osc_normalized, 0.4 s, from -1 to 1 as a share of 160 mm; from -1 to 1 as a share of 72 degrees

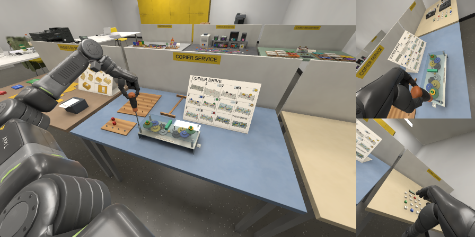R 405 -411 223, 42 2 -91, 91 5 42, 96, tips 15 -12 123, 21 106 124, 4 106 125, -13 107 122, -28 104 102. L 380 556 292, 0 0 -100, -84 54 0, 12, tips 15 -26 124, 16 -61 125, 7 -45 62, -11 -43 56, -22 -42 51. Base. Head 37 38. Camera 76 52 598, 61 47 -64, 60 -80 -2

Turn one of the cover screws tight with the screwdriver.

[0.000, 0.000, 0.000, 0.000, 0.000, 0.000, -1.00, 0.000, 0.000, 0.000, 0.000, 0.000, 0.000, 0.000, 0.000, 0.000, 0.000, 0.000, 0.000, 0.000, 0.000, 0.000, -0.002, -0.003, 0.001, -0.001, -0.003, -0.049, 1.00, 0.000, 0.000, 0.000, 0.000, 0.000, 0.000, 0.000, 0.000, 0.000, 0.000, 0.000, 0.000, 0.000, 0.000, 0.000, 0.000, 0.000, 0.000, 0.000, 0.000]
